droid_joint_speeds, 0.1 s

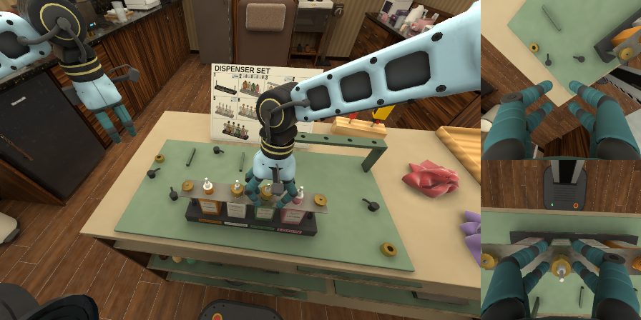R joints 143 4 -136 106 -26 59 141, 365 -24 165, -16 0 -99, -5 100 0, 35, tips 18 -27 131, 19 24 131, -19 26 131, -19 -26 131. L joints 124 68 -106 100 -75 104 -98, 445 347 259, 0 0 -100, -65 -76 0, 23, tips 19 19 131, 19 -20 131, -19 -20 131, -19 20 131. Torso joints 699. Base. Camera 131 12 548, 66 9 -74, 13 -99 0

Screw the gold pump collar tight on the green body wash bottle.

[-0.25, 0.09, 0.30, -0.06, -0.62, 0.35, -1.55, 0.64, 0.000, 0.000, 0.000, 0.000, 0.000, 0.000, 0.000, 0.000, 0.000, 0.000, 0.000, 0.000, 0.00, 0.01, 0.00, 0.01, 0.00, 0.00, 0.00, 0.80, 0.000, 0.000, 0.000, 0.000, 0.000, 0.000, 0.000, 0.000, 0.000, 0.000, 0.000, 0.000, 0.000, 0.000, 0.000, 0.00]
